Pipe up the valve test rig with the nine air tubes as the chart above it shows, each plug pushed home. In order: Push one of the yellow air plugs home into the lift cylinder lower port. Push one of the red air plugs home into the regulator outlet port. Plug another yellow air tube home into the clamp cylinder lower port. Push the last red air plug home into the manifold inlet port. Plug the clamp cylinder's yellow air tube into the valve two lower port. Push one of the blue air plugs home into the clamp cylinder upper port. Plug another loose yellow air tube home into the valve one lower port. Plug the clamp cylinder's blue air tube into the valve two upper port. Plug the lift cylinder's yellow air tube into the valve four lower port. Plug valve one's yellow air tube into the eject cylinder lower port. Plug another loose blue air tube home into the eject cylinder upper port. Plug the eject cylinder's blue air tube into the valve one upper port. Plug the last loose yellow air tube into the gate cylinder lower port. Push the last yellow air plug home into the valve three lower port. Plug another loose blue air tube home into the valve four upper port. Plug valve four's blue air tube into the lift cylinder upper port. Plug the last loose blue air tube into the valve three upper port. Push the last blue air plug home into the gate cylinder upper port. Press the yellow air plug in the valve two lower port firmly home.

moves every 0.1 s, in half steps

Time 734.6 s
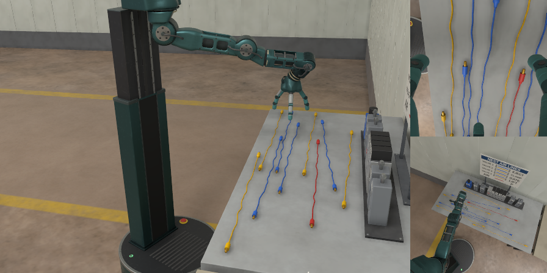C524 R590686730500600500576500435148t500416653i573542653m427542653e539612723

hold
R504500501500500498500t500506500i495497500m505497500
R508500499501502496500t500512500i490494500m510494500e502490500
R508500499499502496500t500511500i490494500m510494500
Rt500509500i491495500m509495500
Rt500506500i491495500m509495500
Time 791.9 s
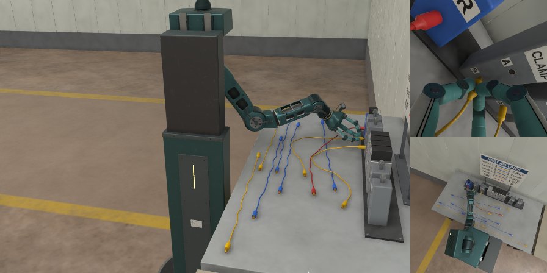C524 R658707699579551467490457410006t500486652i503502647m487508652e546681696

R510500497t499515492i495497496m516486489
Rt499516492i495496496m517485489
Rt499516491m517485488
Rt499516492m516485489
Rt499516492m516485489
Rt499512494i497498497m513489492
R502500500t500504498i499499499m504496498
R500500500t500499500i501500500m499500500
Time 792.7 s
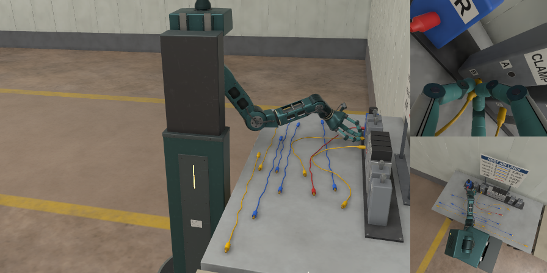C524 R659706699579551467490457410006t500485652i503502646m487508652e547681696

Rt500499500i502501501
Rt500499500m499501500
Rt500498500i503502501m499501500
Rt500495500i507504502m496503500
Rt500492499i511506503m494504499
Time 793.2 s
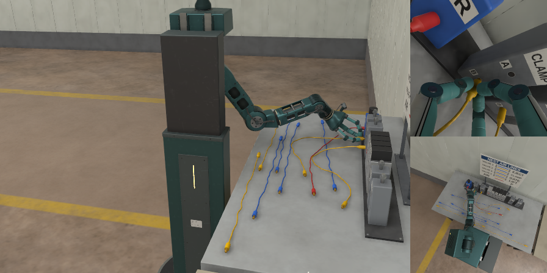C524 R659706699579551467490457410013t500482653i506504647m484509653e546681696

Rt500495500i512507504m496502500
hold
Ri506503502
Ri503502502
hold
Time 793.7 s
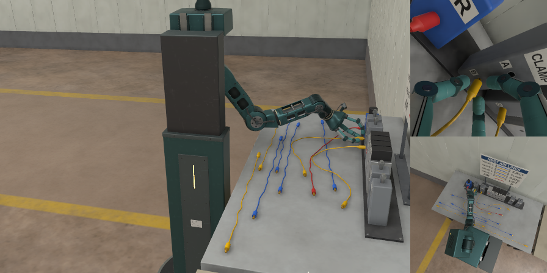C524 R659706699579551467490457410029t500477653i519511652m480512653e546681696

hold
R494504501499496496500i501500500
R488508502497492492500t500504500i497499500m503498500
R485510504495490489500t500506500i495497500m505497500
R487508504496488487500t500506500
R488510502495490489500t500506500i495497500m505497500
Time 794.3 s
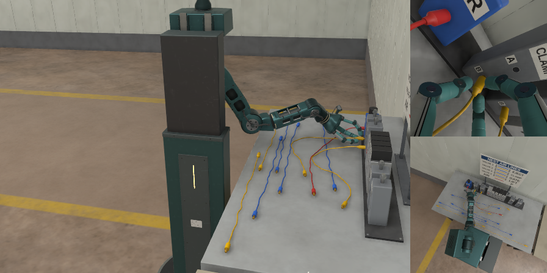C524 R656708700585544471493455411021t500482653i516509653m484509653e541684696

R488512500497492492500t500506500i495497500m505497500
Rt500506500i495497500m505497500
R498502500500498498500t500503499i499499499
Rt500505497i492495495m507496496
R500502500i491495494m507496495
Rt500508497i489493495m509495495
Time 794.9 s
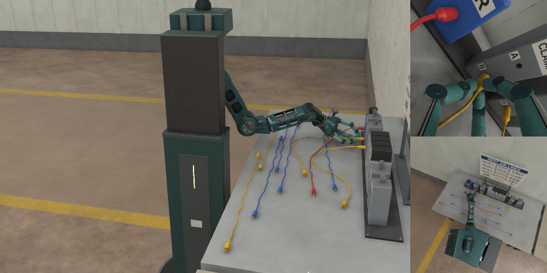C524 R655709700588541474495454411009t500488652i513507652m490506652e538686695

Rt500508496i488493494m509495495
Rt500509496m510494495
Ri486492493m511494494
Rt500510495i485491492m512493493
Rt500511494i484491491m513493492
R502500500t500512494i484490490m514492491
R506496499i483490489m515491490
R514496498t500513493i482489489m516491490
R521496493t500514492i481489488m517490489
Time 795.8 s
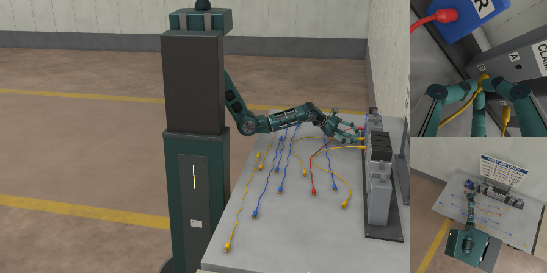C524 R655709700587541474495454411007t500489652i512507652m490506652e539685695

R527498491t500515492i480488488
R530500490i479488487m519489488
R530500490t500516491i478487486m520488487
R521500493t500517490i477487484m521488485
R515500496t500518490i476486484m522487485
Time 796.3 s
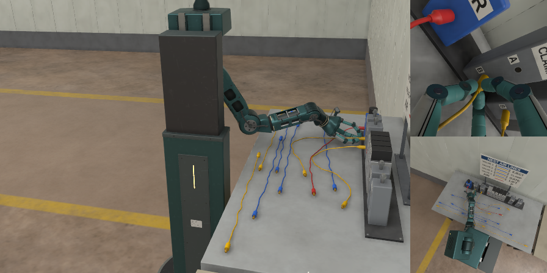C524 R657709700587541474495454411007t500490652i511507652m490506652e541684695

R502498500i475486483m523487484
R496498501t500519489i474485482m524486483
Rt500520488i474485481m524486482
Rt500518489i476486483m522487484
Rt500514493i481489488m517490489
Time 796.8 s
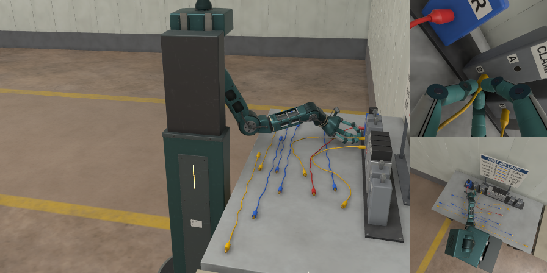C524 R657709700588541474495454411006t500490652i511507652m491505651e540685695

Rt500516491i478487485m520489486
Rt500513492i481489487m517490488
Rt500503497i491495494m507496495
Rt500491500i504502499m494503500
Rt500488501i509505500m490506501
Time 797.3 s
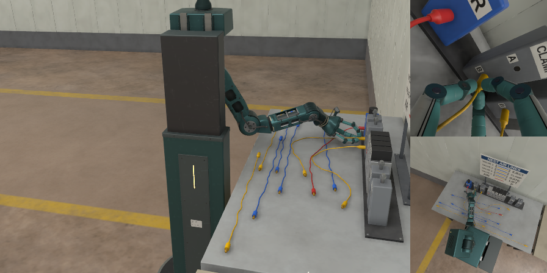C524 R657709700588541474495454411010t500487651i512507652m489506651e540685695

R496498503t500487501i510506500m489507501
R489492505t500493501i507504501m492504501
R477484507t500498500m497502500
R462476511t500501500i500500501
R451466506500508500500
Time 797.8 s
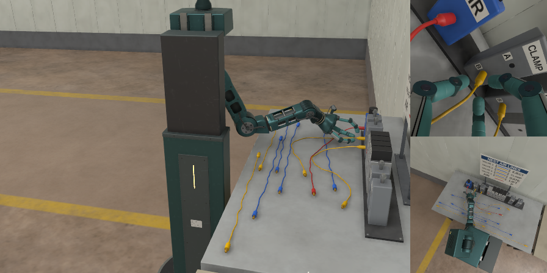C524 R652706701587541474495454411032t500476652i521512652m479512652e536687695

R441458490500522502500
R439462470501534504500
R443472454503540504500
R447484439503542504500
R449490429501542504500
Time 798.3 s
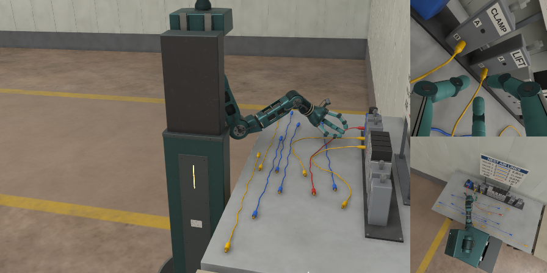C524 R637698692576544452472456415031t500477652i520512653m479512652e528690696

R446492420501542504500
R444494416501542504500
R443496410504540502500
R444500406504540502500
R444500402504540502500
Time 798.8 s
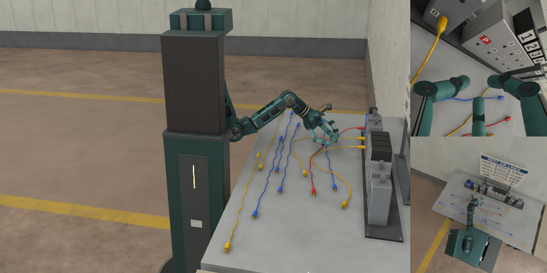C524 R621697669553548430445457429031t500477652i520512653m479512652e523692693

R444502402504540502500
R444506402504540502500
R446506404502540502500
R449508409504540502500
R453510413504540502500
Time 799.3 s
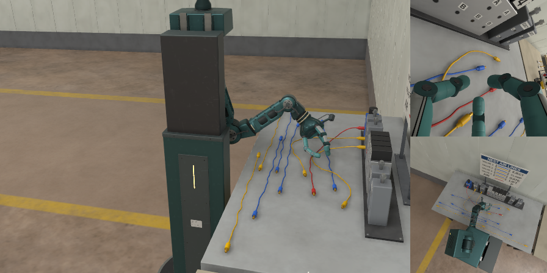C524 R606698644524552418424457451031t500477652i520512653m479512652e521692689

R458512420504542501500
R463516427504540501500
R468520433504538501500
R473522444504534501500
R481522459502528500500
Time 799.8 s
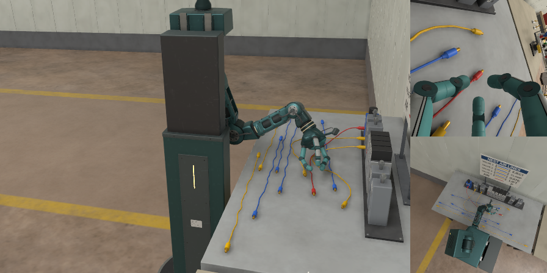C524 R597702626497555416412458476031t500477652i520512653m479512652e526691685

R489520474502518500500
R496514487
R499506496500502500500
hold
hold
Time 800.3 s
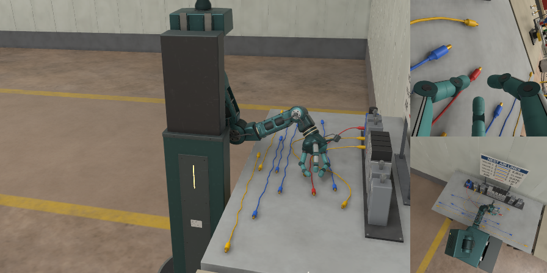C524 R594706621487556418410458485031t500477652i520512653m479512652e527690684

R496502487
R491506473
R488512456
R486518450500498500500
R488528456
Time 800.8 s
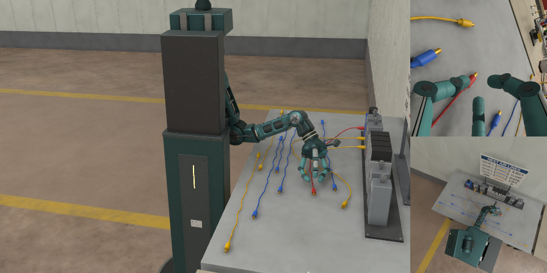C524 R592708613488556418410458485031t500477652i520512653m479512652e526690682

R489536472
R496532487
R499524496t500503500i497498499m502499500
R500516500t500508500i492495499m506496500
R500510500t500510500i491495500m510494500
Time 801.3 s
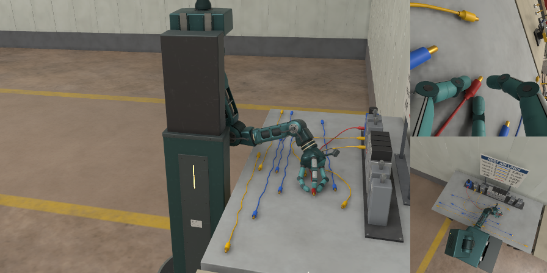C524 R591715609488556418410458485028t500478652i519511652m480511652e524691681

R500506500t500502499i496498499m503498499
R500508500t500507497i491495496m509495496
Rt500512494i486492491m514492491
R500508500t500514493i484491490m517490490
hold
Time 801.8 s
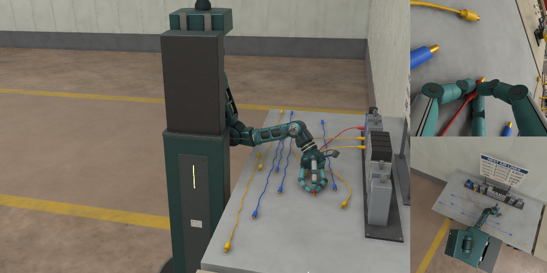C524 R591716609488555417410458485007t500486651i505503647m487508651e524691681

Rt500513494i492495495
hold
hold
R500498502502496500500
R500486502502492500500
R501470504500482500500
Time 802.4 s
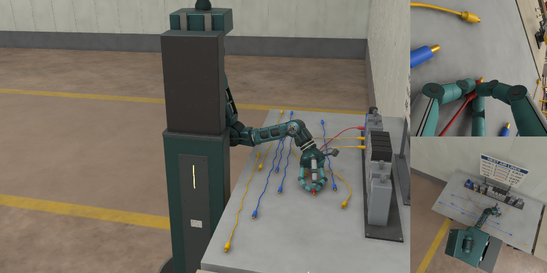C524 R591714609492556417411458481005t500486652i502501646m487508651e523691681

R503456510498474500500
R507450521498466500500t500514493i495497497m516490491
R517450528498462500500
R525456540498462500500
R532462549500462500500t500510495i498499499m514492492
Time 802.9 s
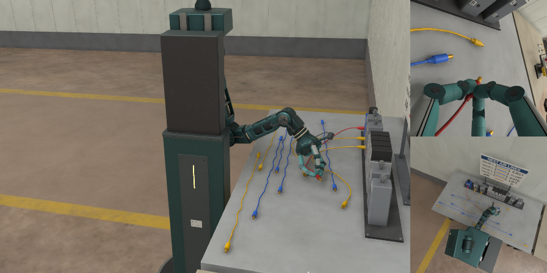C524 R595703616515554418420458457001t500488651i500500645m488507651e519692683

R539470557500462500500t500509496i499500500m512493493
R542476562498462500500
R546484568498462500500t500508496i500500501m511494493
R547490571498462500500t500506497i503502502m509495495
R551496571500462498500
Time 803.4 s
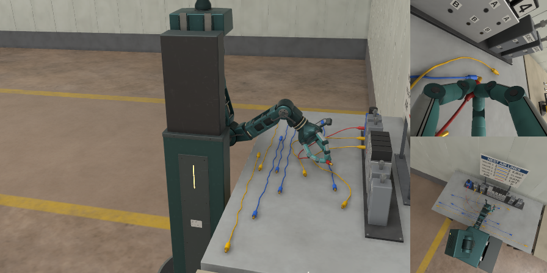C524 R609698635545553428441457431003t500487652i501501647m488507651e519692685

R554500569500462498500t500504498i504502502m507496496
R554504565500462498500
R555506562498462500500
R553510555498462500500t500506497i499500500m508496496
R554514549500462498500t500505498i501500500m507496496
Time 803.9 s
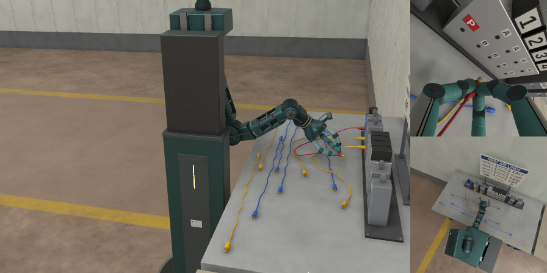C524 R623699651567552447467457416005t500487652i504502648m488507651e522691685

R554516537500462498500
R553518527500460498500t500506497i499499499m509495495
R550522517500460498500t500508496i497498498m511494494
R548522506500464498500t500506497i498499499m509495495
R536516499500474500500t500507497i497499499m511494494
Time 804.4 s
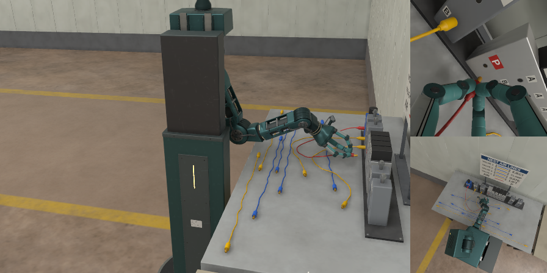C524 R637704657581551472495457410004t500487651i503502647m488507651e530689681

R523510497500484500500t500506497i500500501m509495495
R510504497t500504498i502501501m507496496
hold
hold
hold
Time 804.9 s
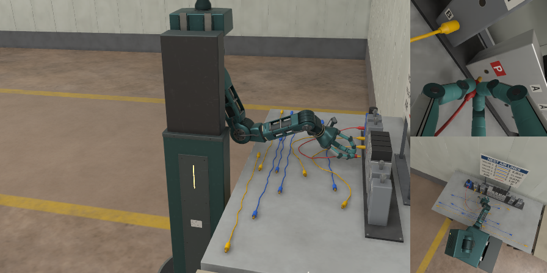C524 R639705657583551475500457410005t500487652i504503648m488507651e533687679

R510496497502504502500
R519494494501506504500
R521494495
R515498496
R511498495
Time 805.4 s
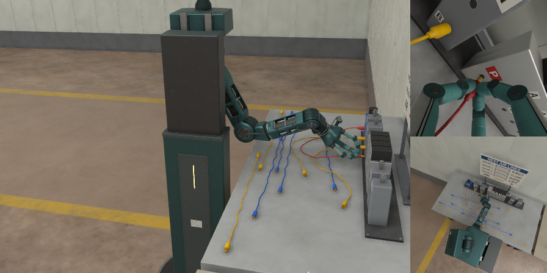C524 R643704656581552474498457410005t500487652i505503648m488507651e537685678

R510498497
R508500497
R508500497
R508500497
R510498497
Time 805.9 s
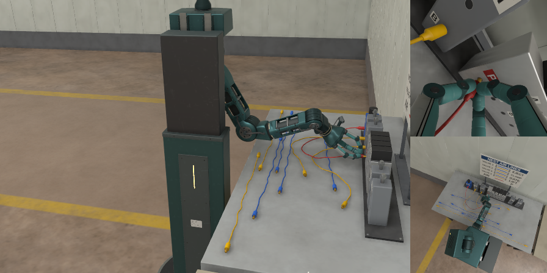C524 R645704655581553474498458409005t500487651i505503648m488507651e539684677

R510498497500500500500t500506498i498499499m509495495
Rt500507497i496498498m511494494
Rt500509496i494497496m513493492
R506500499t500510495i494496496m515492491
R506500499t500511494i493496495m517491489
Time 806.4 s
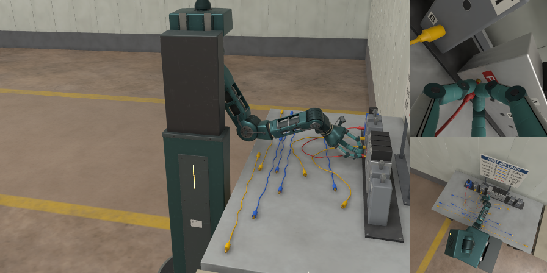C524 R646704655581553474498458409002t500488651i501501646m488507651e540684677

Rm518490489
hold
hold
R504500499i494496496m519490488
R506500499t500511494i493496495m519490487
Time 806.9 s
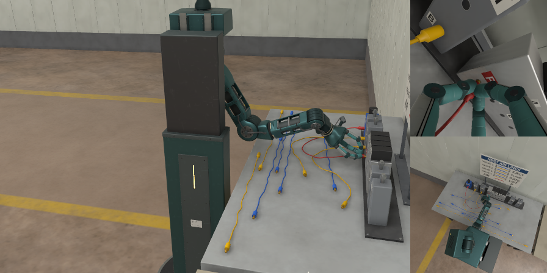C524 R646705655581553474498458409001t500488651i501500646m488507651e540683677

Rm519490487
R506498499m519490487
Rm519490487
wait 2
R504500501t500506498i497498498m510495495
R502500502t500499500i499500500m501500500
